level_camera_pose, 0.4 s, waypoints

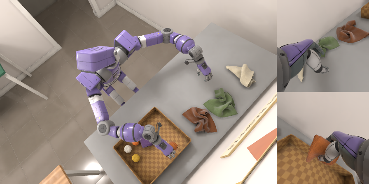R -24 1165 119, 12 98 -12, 70 -17 -69, 25, tips 15 27 124, 21 67 125, 4 67 125, -12 63 121. L 253 1159 628, 0 100 0, -65 0 76, 52, tips 14 -13 124, 21 -80 125, 4 -80 126, -13 -81 122. Base. Camera 1311, -17 89 42, 98 19 0
R494791280512598488570483431025t500500500i500500500m500500500r500500500 L563790407500600500435500576052t500500500i500500500m500500500r500500500 B500500500

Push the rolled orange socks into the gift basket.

Rt500501500r500501500 Lt500499500m500501500 B498489498
